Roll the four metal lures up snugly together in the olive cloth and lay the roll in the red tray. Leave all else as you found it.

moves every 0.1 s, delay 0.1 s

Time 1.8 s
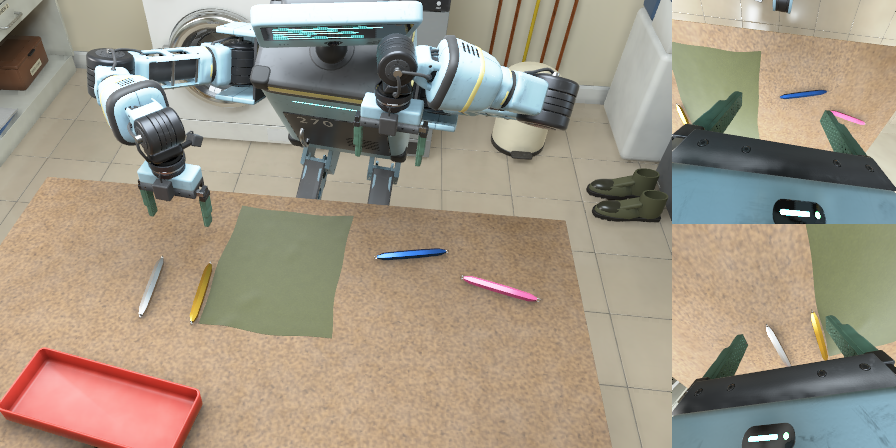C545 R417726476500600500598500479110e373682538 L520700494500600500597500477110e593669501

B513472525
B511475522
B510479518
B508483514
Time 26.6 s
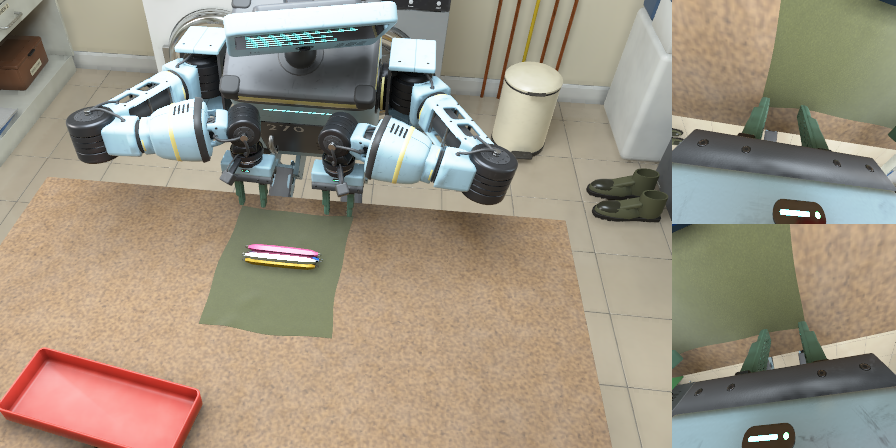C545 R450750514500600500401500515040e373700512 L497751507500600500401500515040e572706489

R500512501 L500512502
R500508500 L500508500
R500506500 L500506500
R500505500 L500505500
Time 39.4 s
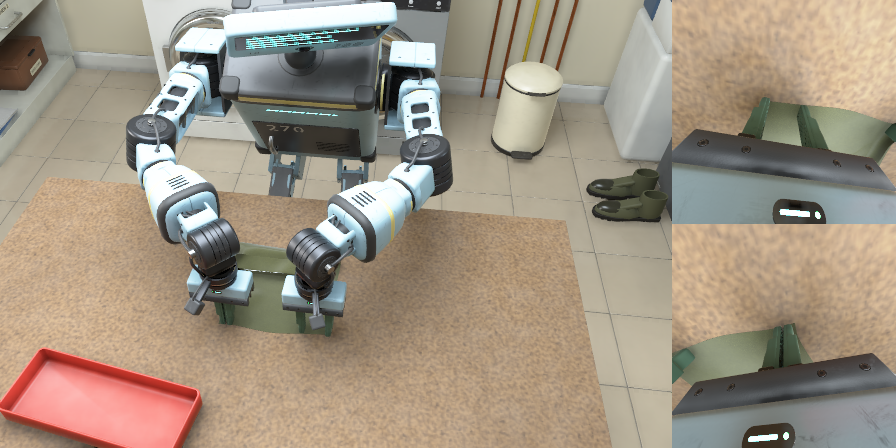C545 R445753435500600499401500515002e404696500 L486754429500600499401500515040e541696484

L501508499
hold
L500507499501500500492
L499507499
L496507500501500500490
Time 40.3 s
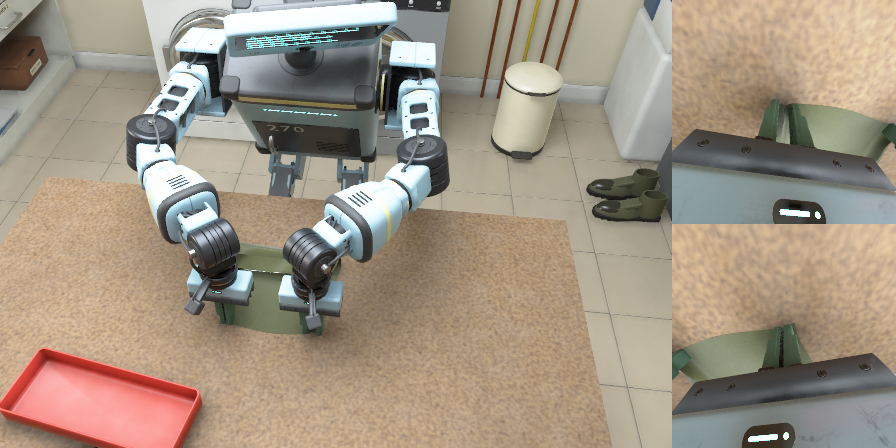C545 R445753435499600499401500515002e404696500 L484754429500600499401500515015e539696484

L493506501501500500500
L494507500501500500495
L493507500
L494506500
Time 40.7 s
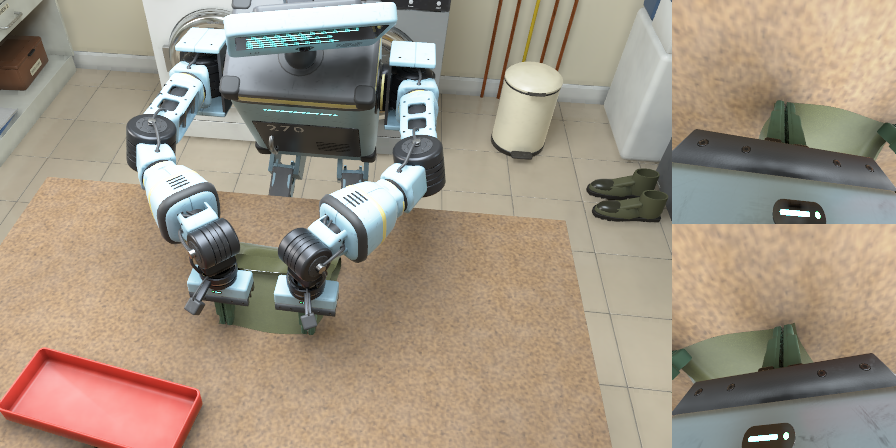C545 R445753435499600499401500515002e404696500 L482754429500600500401500515002e536696484

L495507501500500500500
hold
hold
hold
R501497504 L499498504
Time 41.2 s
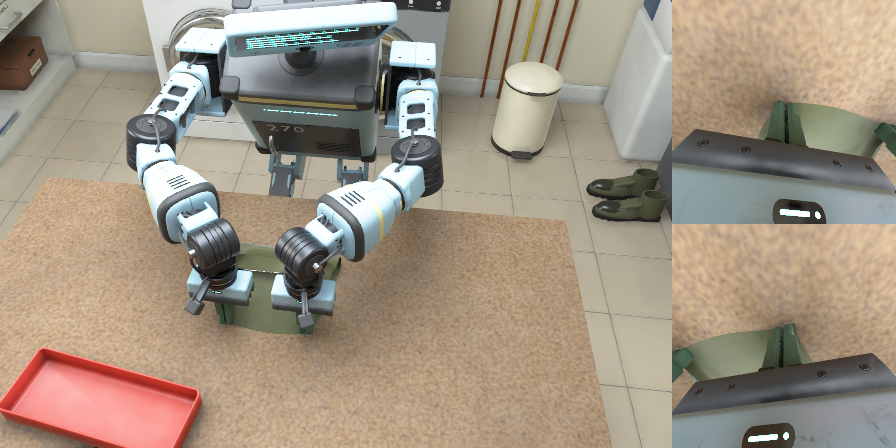C545 R445753435500600499401500515002e404696500 L481754429500600499401500514002e536696484

R501487509 L501488509
R501476515498500500500 L504476515498500500500
R502471522495500500500 L505471521496500501500
R503476528491500501500 L505475526492500501500e534478506
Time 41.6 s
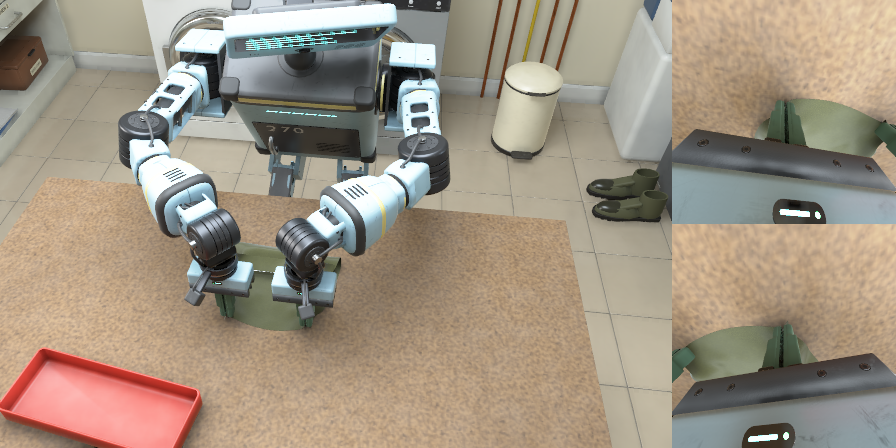C545 R445747440500600497401500515002e396691503 L482747434500600497401500515002e544691485

R504484531488500502500e469478515 L505483530488500502500e537479507
R505488534486500502500e471478516 L505488534485500502500e538479511
R506490537484500502500e473481517 L506489536483500503500
R506493537483500503500e480483515 L505493537483500503500
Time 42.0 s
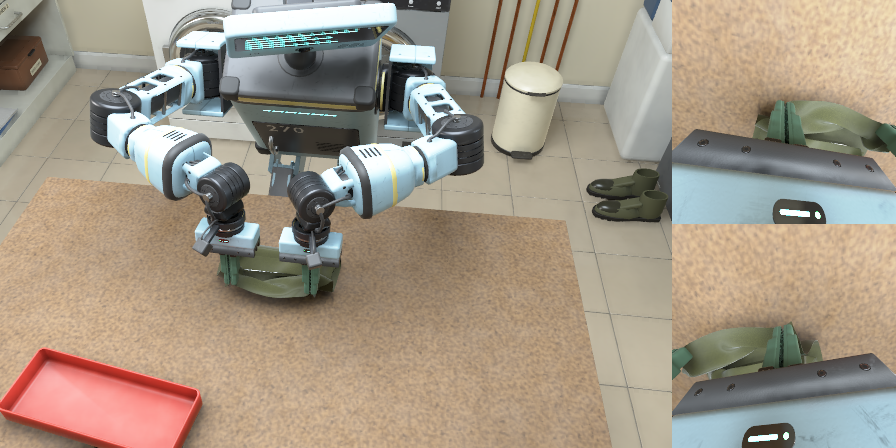C545 R447739453497597478401500515002e383682510 L484740447497597478401500515002e560681489

R506497535483500503500e487485512 L504497535483500502500
R506500533483500503500e492487509 L505500533483500502500
R505501533483500502500e497490506 L505500532482500503500
R505502532484500502500e502491503 L504502530483500502500
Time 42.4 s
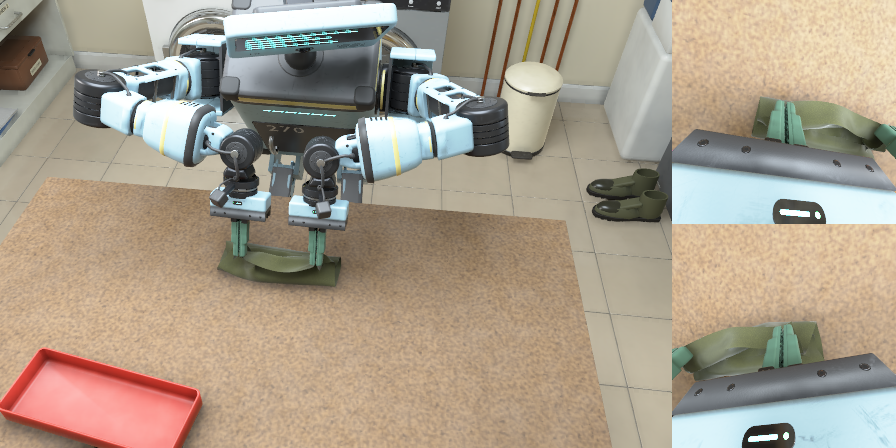C545 R449738468493588453401500515002e379676514 L486738462493588453401500515002e568676493

R505504529486500502500 L504505528486500502500
R504508525489500502500 L503508525489500502500
R503511521492500502500 L503510521492500501500
R503513517494500501500 L502513517495500500500
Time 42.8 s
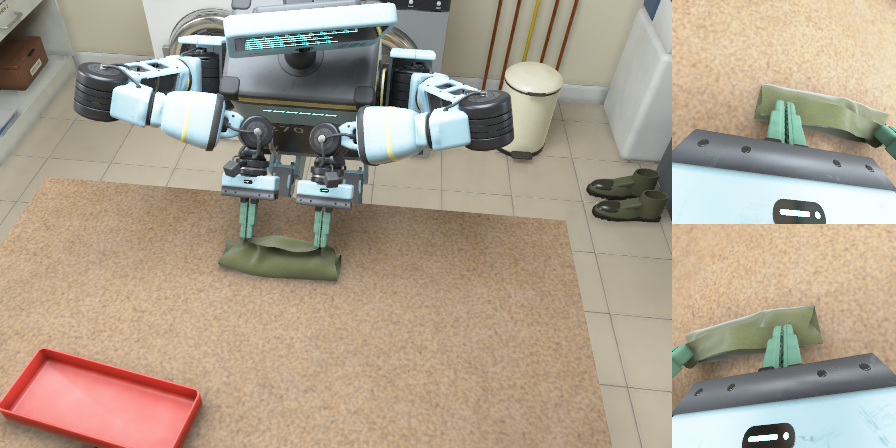C545 R451740480491576436401501515002e383674513 L488740474490576436401499515002e566676493

R502515514497500501500 L502515513497500500500
R501516510499500501500 L502516509498499500500
R501515506 L501516506
R501513504 L500512503
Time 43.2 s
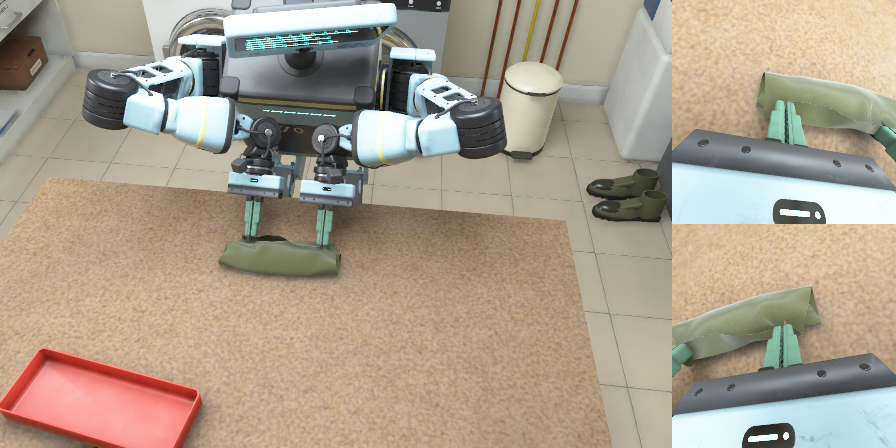C545 R452746486490573433401500515002e387678510 L489747479490573433401500514002e562680490

R500507502500500500500 L500507501
R499503500500500500514 L500503501500500500514
R500502500 L500502500
hold
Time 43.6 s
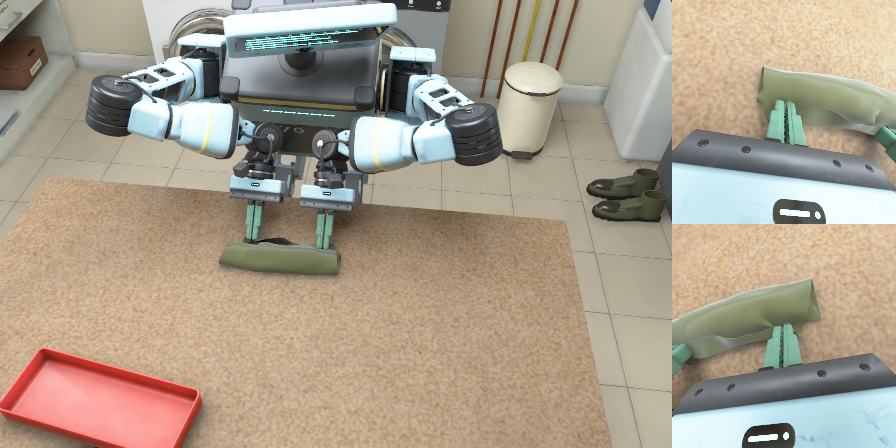C545 R452749486490573433401500515014e388679509 L489749479490573432401500514015e562681490

hold
hold
L500500500
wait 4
L500499501
hold
hold
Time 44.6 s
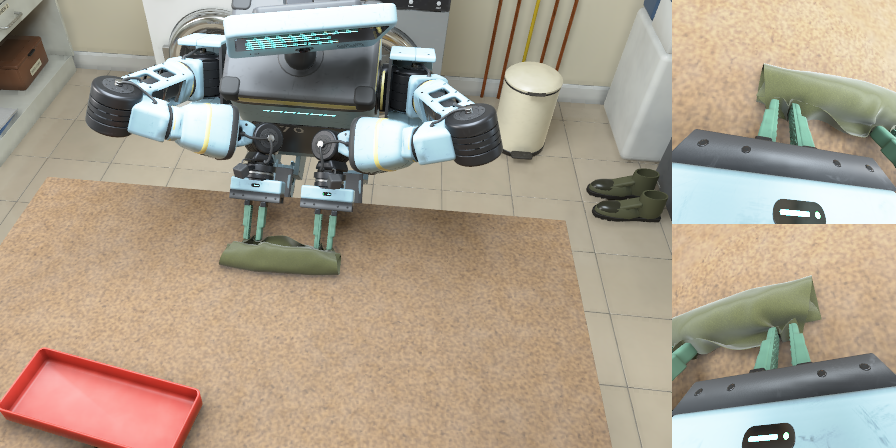C545 R452749486490573433401500515016e388679509 L489749479490573433401500514016e562681490

hold
R501501510505500499500 L502501510506501499500
R502499520511500498500 L504499520512501498500
R499490520517500498500 L507491520517500497500
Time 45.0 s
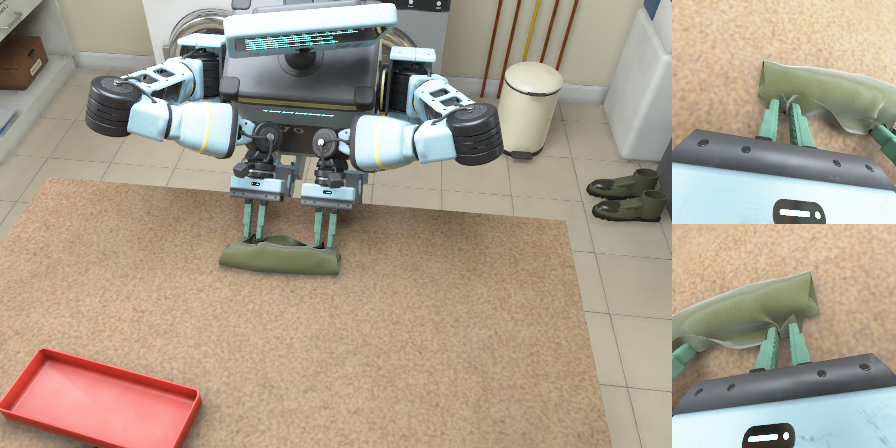C545 R453749490491578439401500515016e386679510 L490749484491579439401500515016e563680490

R495481516521501497540 L511481515522499497540
R494475512521507494540e478487517 L514473510524495499540
R495475510519513493540 L516471506524490501540
R499479510515521493540 L516478507520480505540e522496512
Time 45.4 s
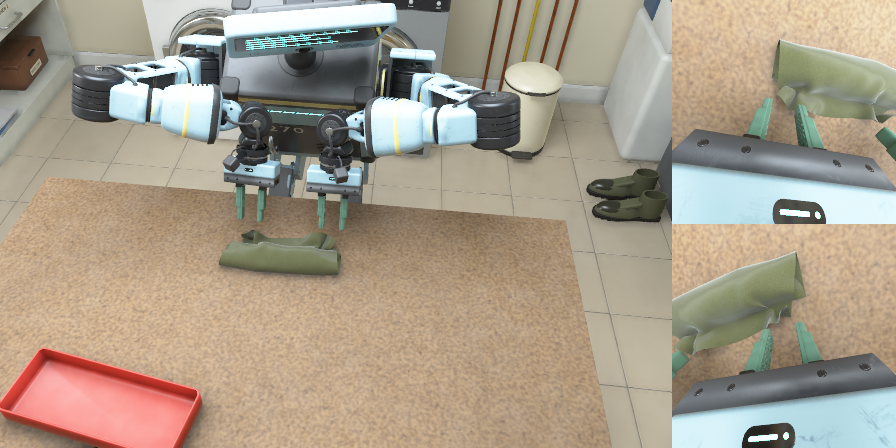C545 R450740496493593465403502524047e378674516 L495739488496594468400498507047e574676496

R503485511512527493533 L516488510516471507533e519496511
R508491511508531493500 L515494512513467508500
R510495512505534494500 L515496512511466508500
R510497512505535494500e512492498 L514497512511466508500e521515507
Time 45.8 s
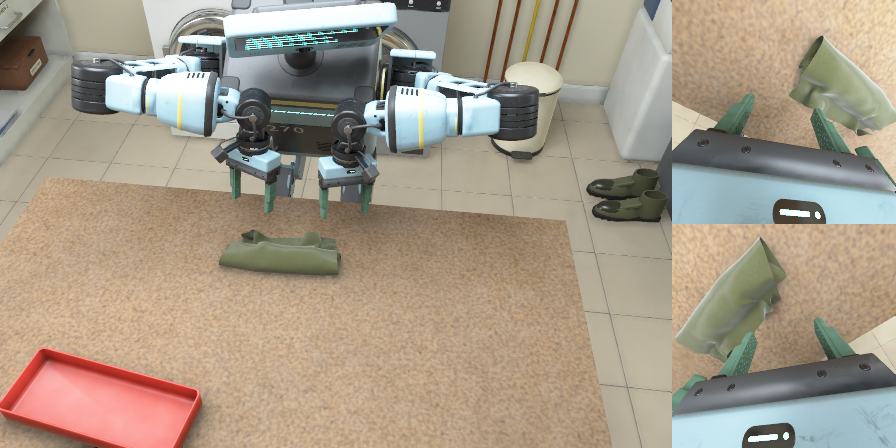C545 R453735501491598481424506565080e381672515 L502735493494599486409489460080e583676501

R510497512505535494500 L514497512511467507500e522515508
R511497512504535494500e507501496 L514497512511467507500
R511497512504534494500e506509493 L513496512511466508500
R511497512505534494500e504504496 L512496512511466508500
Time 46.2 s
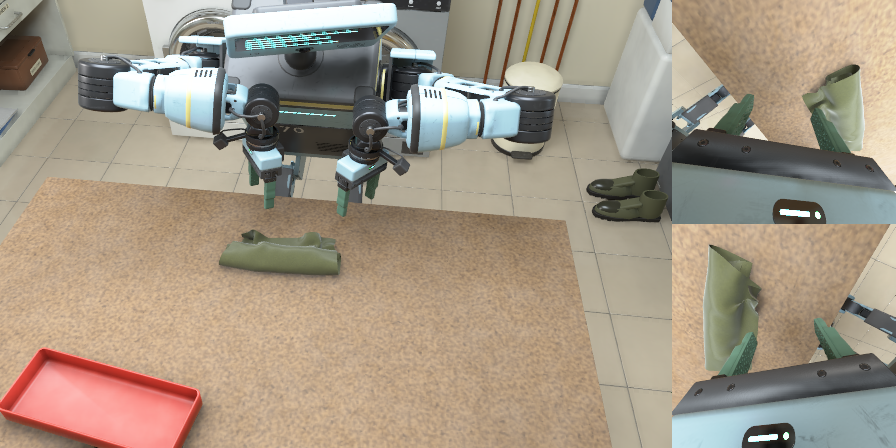C545 R458734507494599492467506594080e384672514 L508734498487599497441490420080e593681506

R511497512505533495500 L512497512511467508500
R510497510504530495500 L511497510509471507500
R509498508503524496500 L509497508508477505500
R504498505502514498500 L504498504505487503500
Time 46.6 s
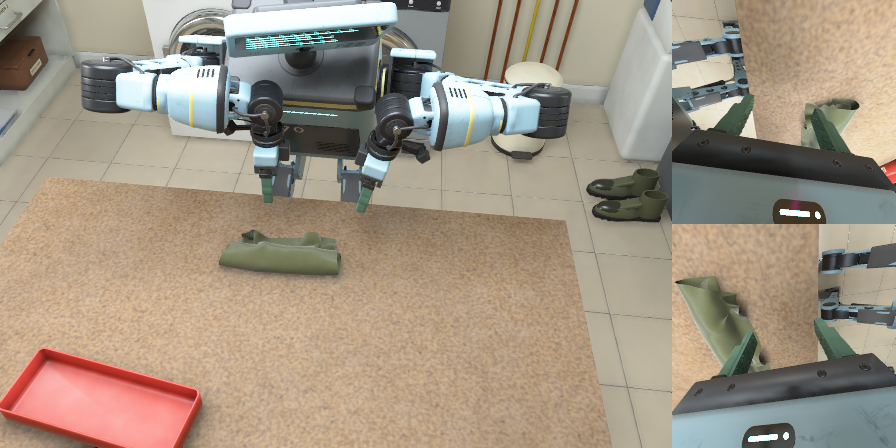C545 R462733511499600500511501599080e385670514 L513732503476597503482499402080e602684514

hold
R500500500
hold
hold
B503497500
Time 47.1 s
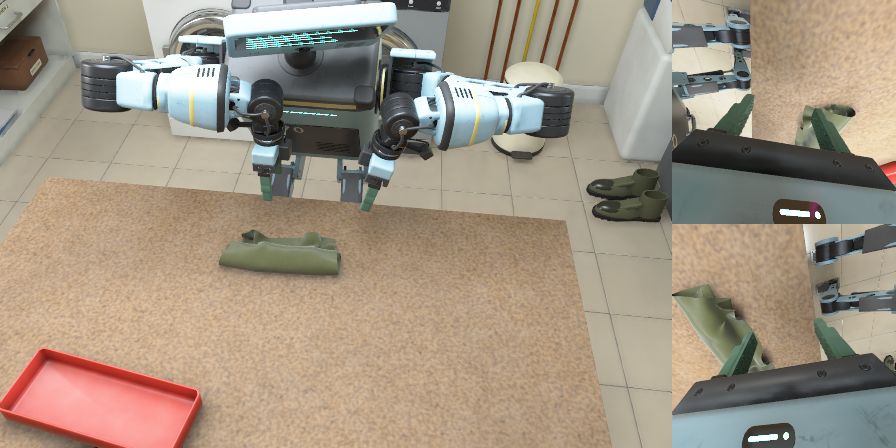C545 R462732512499600500515500599080e385670514 L513732503475597504485500401080e603685514

B508491500
B513484501
R498501498500500499500 B518479501
B523474501
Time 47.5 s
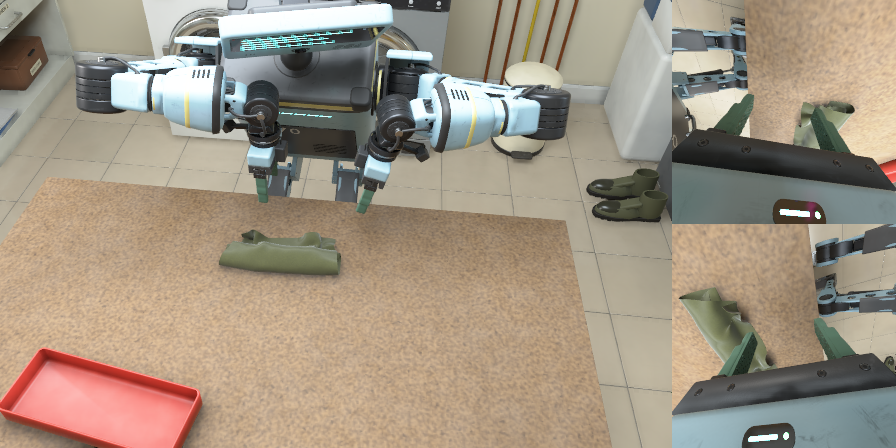C545 R458732508499600500514500599080e379670509 L508732500475597504485500401080e597685510

B527470501
B529467501
B530465501
B531465501
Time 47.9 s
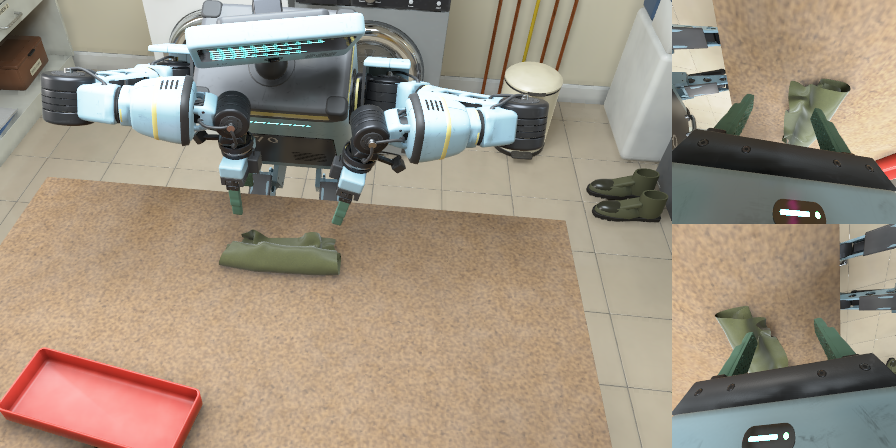C545 R443733498500600500514500599080e364670499 L494732489475597504485500401080e582685500

B530466501
B528468501
B526470501
B522475501
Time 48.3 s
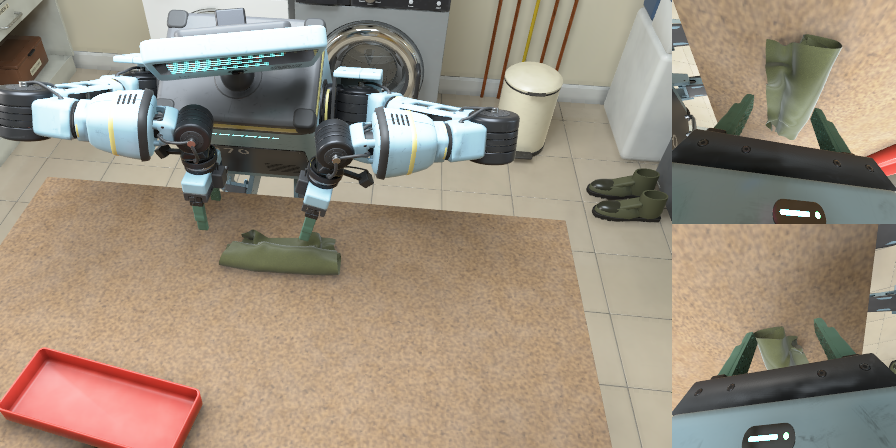C545 R427733487500600500514500599080e348670488 L478732479475597504486500401080e566685490

B518480501
B513485501
B507491501
hold
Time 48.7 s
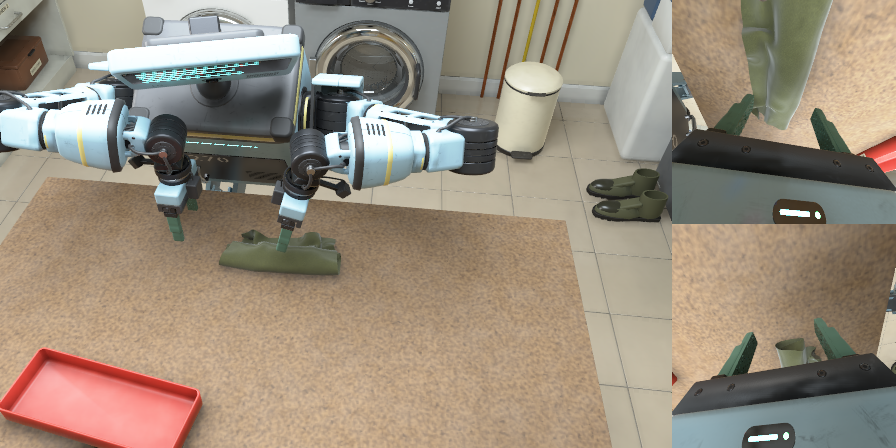C545 R418733480500600500514500599080e341670482 L469732472475597504486500401080e559685485

hold
hold
hold
hold
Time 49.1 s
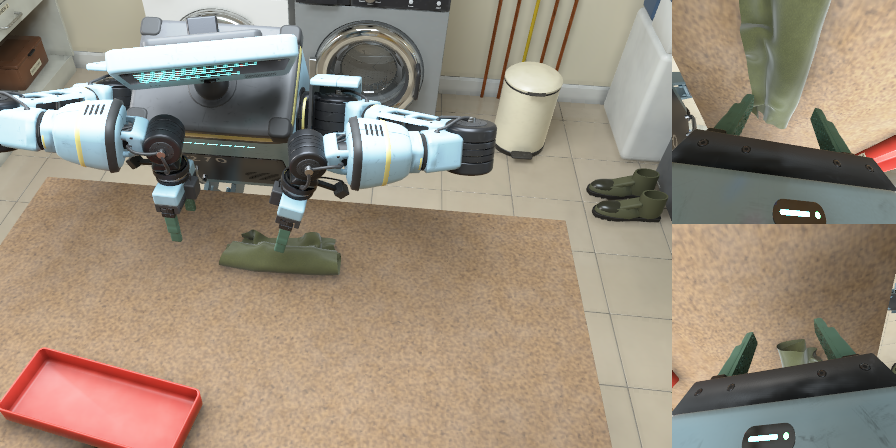C545 R419733481500600500514500599080e341670482 L469732473475597504486500401080e559685485

hold
hold
R508502499 L508502497
R517504498 L516504494
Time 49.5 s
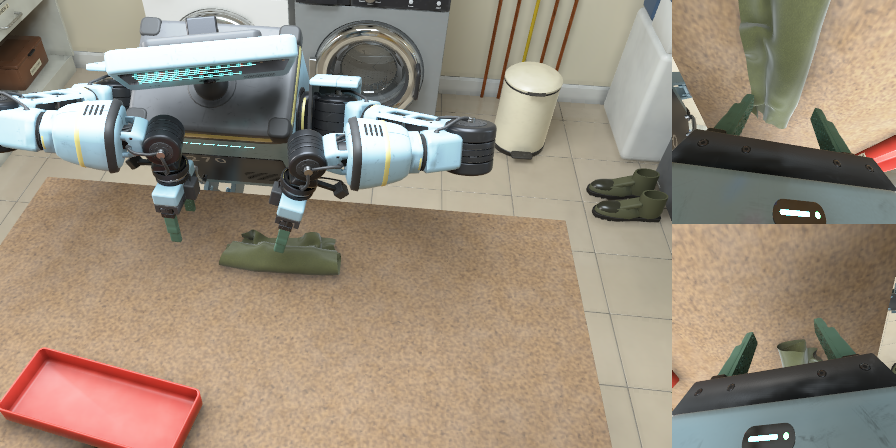C545 R419733481500600500514500599080e342670482 L469732473475597504486500401080e560685486

R528507497 L527507492
R535508496500501500500 L534509493
R538509495e538500490 L538510496
R536509496 L537509499
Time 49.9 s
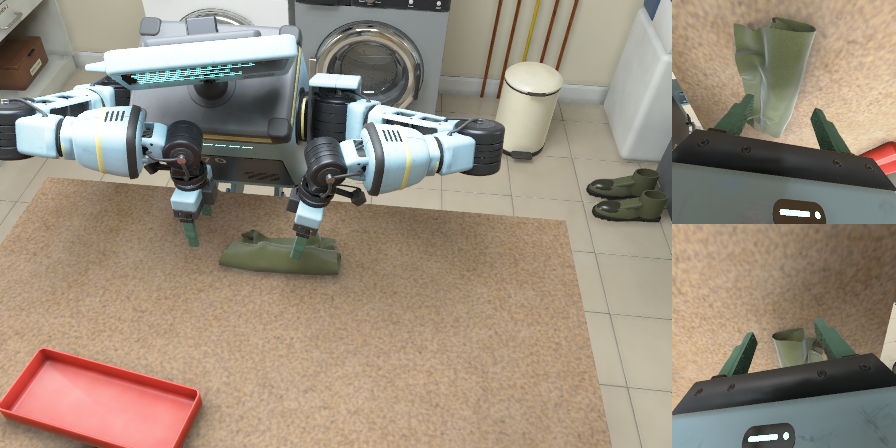C545 R431736479500600501514499599080e357671477 L482735469475597504486500401080e569693497

R528507497 L529507501500501499500
R519505498 L520505502
R509502498 L510502501
R503500499
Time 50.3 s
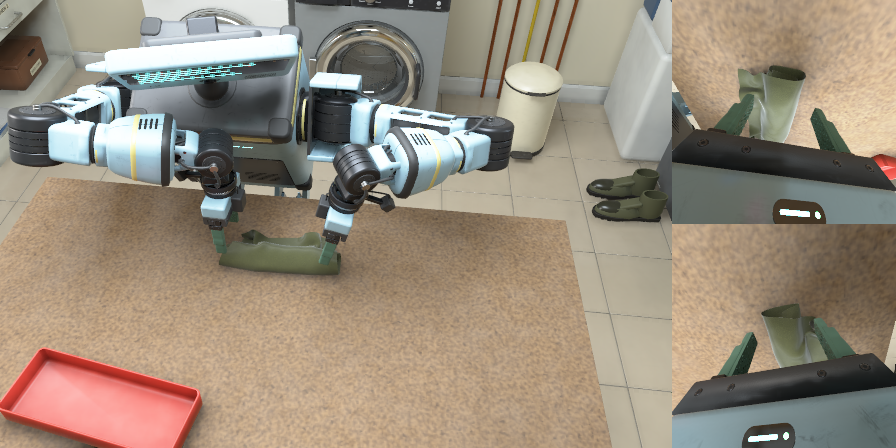C545 R442738478500600501514499599080e366673475 L493738470475597504485500401080e574697505

L500500500
hold
R500502500 L500502500
R499512500 L500512501
